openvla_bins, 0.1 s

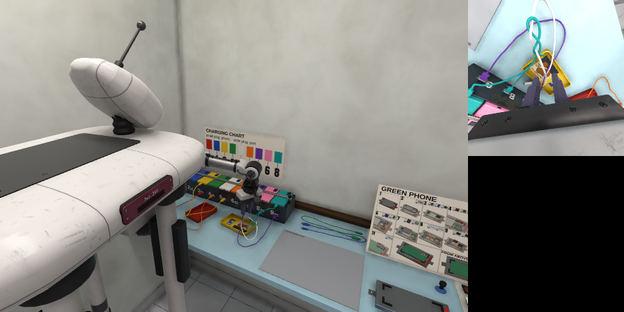R 56 256 1153, -11 88 47, -87 15 -48, 24. Base. Camera 752, 2 -94 -34

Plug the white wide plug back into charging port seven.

128 135 130 128 128 128 55 128 128 128
